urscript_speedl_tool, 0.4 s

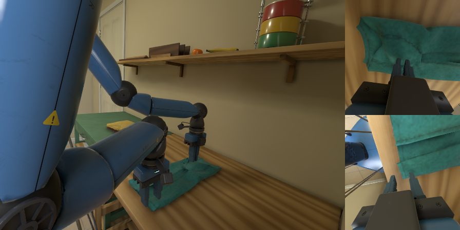R -37 350 429, 2 99 11, 75 -9 66, 35. L 125 342 693, 0 100 1, -78 0 -63, 10. Base. Camera 397, 2 21 98, 100 -8 0

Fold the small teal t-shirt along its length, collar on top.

speedl(in_tool([0.000, 0.000, 0.000, 0.00, 0.00, 0.00]), a=5) # right
rq_move(160) # right
speedl(in_tool([-0.002, -0.006, 0.058, 0.00, 0.00, 0.00]), a=5) # left
rq_move(219) # left
set_base([0.000, 0.000, 0.000])
